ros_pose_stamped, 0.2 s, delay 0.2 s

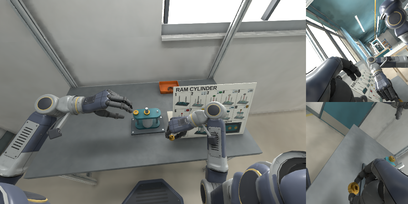R 338 -121 100, -2 16 -99, 8 99 15, 13, tips 15 28 124, 16 67 125, 6 44 66, -10 42 59, -21 40 53. L 364 75 294, 0 -77 -64, -1 64 -77, 42, tips 15 -19 124, 24 -76 125, 6 -75 125, -10 -40 66, -21 -39 60. Base. Head -5 50. Camera 109 -6 649, 64 -6 -77, -9 -100 0
right_pose: {position: {x: 0.3377, y: -0.1209, z: 0.0996}, orientation: {x: -0.038, y: -0.996, z: -0.077, w: 0.013}}
right_gripper: {position: 0.0125}
right_thumb: {thumb_x: 0.0149, thumb_y: 0.0278, thumb_z: 0.1239}
right_index: {index_x: 0.0155, index_y: 0.0668, index_z: 0.1248}
right_middle: {middle_x: 0.0063, middle_y: 0.0440, middle_z: 0.0660}
right_ring: {ring_x: -0.0095, ring_y: 0.0416, ring_z: 0.0588}
right_little: {little_x: -0.0212, little_y: 0.0403, little_z: 0.0531}
left_pose: {position: {x: 0.3640, y: 0.0755, z: 0.2942}, orientation: {x: -0.003, y: 0.906, z: -0.424, w: 0.001}}
left_gripper: {position: 0.0417}
left_thumb: {thumb_x: 0.0151, thumb_y: -0.0186, thumb_z: 0.1244}
left_index: {index_x: 0.0240, index_y: -0.0756, index_z: 0.1250}
left_middle: {middle_x: 0.0065, middle_y: -0.0751, middle_z: 0.1253}
left_ring: {ring_x: -0.0098, ring_y: -0.0402, ring_z: 0.0659}
left_little: {little_x: -0.0213, little_y: -0.0393, little_z: 0.0595}
base: {forward: 0.0000, left: 0.0000, turn_left: 0.000}
head: {pan: -0.086, tilt: 0.872}

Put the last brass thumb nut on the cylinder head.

right_pose: {position: {x: 0.3355, y: -0.0999, z: 0.1398}, orientation: {x: -0.089, y: -0.975, z: -0.172, w: 0.112}}
right_gripper: {position: 0.0000}
right_thumb: {thumb_x: 0.0150, thumb_y: 0.0325, thumb_z: 0.1229}
right_index: {index_x: 0.0159, index_y: 0.0622, index_z: 0.1238}
right_middle: {middle_x: 0.0063, middle_y: 0.0440, middle_z: 0.0666}
right_ring: {ring_x: -0.0096, ring_y: 0.0412, ring_z: 0.0586}
right_little: {little_x: -0.0211, little_y: 0.0403, little_z: 0.0536}
left_pose: {position: {x: 0.3641, y: 0.0757, z: 0.2941}, orientation: {x: -0.003, y: 0.906, z: -0.424, w: 0.001}}
left_gripper: {position: 0.0419}
left_thumb: {thumb_x: 0.0152, thumb_y: -0.0184, thumb_z: 0.1244}
left_ring: {ring_x: -0.0098, ring_y: -0.0403, ring_z: 0.0660}
left_little: {little_x: -0.0207, little_y: -0.0387, little_z: 0.0589}
